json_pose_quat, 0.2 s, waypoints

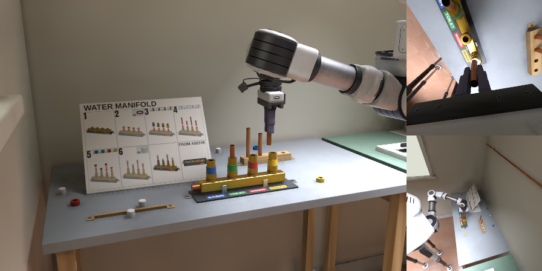R 618 -18 1010, 0 0 -100, 78 -62 0, 14. Base. Camera -32 1021 1292, 65 -72 -24, -75 -66 -2
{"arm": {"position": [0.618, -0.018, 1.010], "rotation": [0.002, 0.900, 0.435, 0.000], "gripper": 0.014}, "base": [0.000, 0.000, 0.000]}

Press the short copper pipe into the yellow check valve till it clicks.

{"arm": {"position": [0.611, -0.027, 0.993], "gripper": 0.000}}
